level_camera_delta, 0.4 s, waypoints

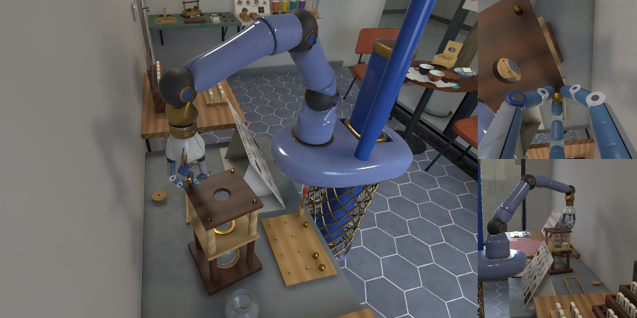R -117 485 492, -2 100 1, -91 -2 40, 12, tips 0 -13 146, 12 7 146, -13 7 146. Base. Camera 815, 1 64 77, 100 -2 0

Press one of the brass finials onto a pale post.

R500511500500500500488t500510495i486493492m513492492
